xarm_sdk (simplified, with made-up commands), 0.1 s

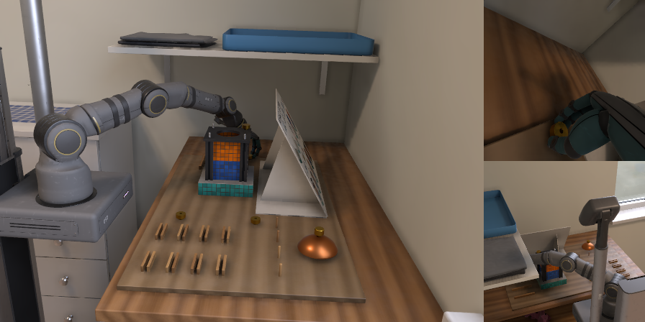R 507 490 826, 0 0 -100, 85 53 0, 18, tips 13 24 104, 20 53 106, 6 55 105. Base. Camera 579 -1007 1344, -6 94 -34, 100 8 3
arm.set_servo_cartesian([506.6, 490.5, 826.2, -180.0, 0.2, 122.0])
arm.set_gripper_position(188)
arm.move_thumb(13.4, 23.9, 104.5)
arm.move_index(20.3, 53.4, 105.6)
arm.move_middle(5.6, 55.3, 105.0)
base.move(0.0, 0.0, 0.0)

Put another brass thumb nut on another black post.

arm.set_servo_cartesian([507.4, 486.4, 846.4, -179.9, 0.0, 123.2])
arm.set_gripper_position(34)
arm.move_thumb(13.4, 34.8, 101.9)
arm.move_index(19.2, 47.5, 104.0)
arm.move_middle(5.5, 51.6, 103.7)
base.move(0.2, -0.1, 0.0)
